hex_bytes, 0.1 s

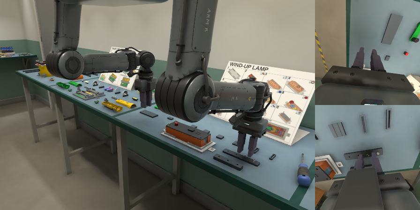R 305 408 681, -1 100 0, 72 0 -70, 26. L -51 354 998, 0 100 0, 70 0 72, 23. Base. Camera 1245, 0 34 94, 100 0 0

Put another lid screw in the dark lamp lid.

80380783A800800800B95800800800800800800C18800800800
